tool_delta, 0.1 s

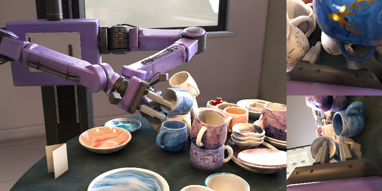R 58 314 852, 89 41 -17, -43 89 -12, 30. L 84 391 902, 58 64 -50, -63 -3 -78, 70. Camera 414, 0 30 95, 100 0 0

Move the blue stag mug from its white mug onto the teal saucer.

R499499500 L500500499500500500499
